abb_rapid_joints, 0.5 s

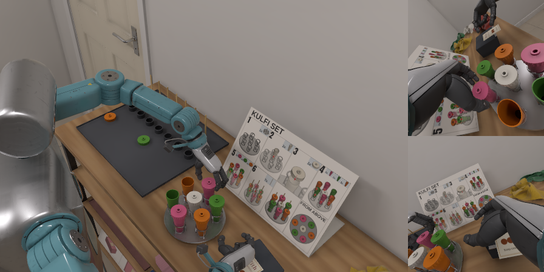R joints 33 80 -55 120 -12 -11 156, 479 -249 145, 31 84 -44, 94 -35 0, 29, tips 15 16 124, 15 77 125, 6 44 74. L joints 91 19 -95 81 89 -47 -4, 531 -21 123, -1 0 -100, -41 91 1, 55, tips 15 -11 125, 21 -81 125, 4 -82 125. Torso joints 338. Base. Camera 99 -749 1083, 37 65 -67, 87 -49 1
T_ROB_R: MoveAbsJ [32.6,80.2,-55.1,120.4,-11.6,-10.5,156.3], vmax, fine, tool0;
T_ROB_R: g_MoveTo 29.1;
T_ROB_R: Set_thumb [15.1,16.3,124.3];
T_ROB_R: Set_index [14.7,77.2,125.0];
T_ROB_R: Set_middle [6.2,43.6,74.0];
T_ROB_L: MoveAbsJ [91.3,18.9,-94.5,81.2,89.4,-46.9,-4.3], vmax, fine, tool0;
T_ROB_L: g_MoveTo 54.9;
T_ROB_L: Set_thumb [14.9,-11.5,124.8];
T_ROB_L: Set_index [21.2,-81.1,125.2];
T_ROB_L: Set_middle [3.9,-81.7,125.3];
Set_torso [338.2];
Set_base [0.0,0.0,0.0];

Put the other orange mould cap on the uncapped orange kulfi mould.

T_ROB_R: MoveAbsJ [32.6,80.2,-55.2,120.4,-11.6,-10.6,156.3], vmax, fine, tool0;
T_ROB_R: Set_thumb [14.9,16.4,124.3];
T_ROB_R: Set_index [14.6,77.8,125.0];
T_ROB_R: Set_middle [6.3,43.6,74.2];
T_ROB_L: MoveAbsJ [96.3,26.6,-93.6,90.1,89.8,-49.8,1.2], vmax, fine, tool0;
T_ROB_L: g_MoveTo 57.4;
T_ROB_L: Set_thumb [15.0,-9.3,124.8];
T_ROB_L: Set_index [21.2,-84.1,125.2];
T_ROB_L: Set_middle [3.9,-84.7,125.3];
Set_base [-0.2,0.1,0.0];
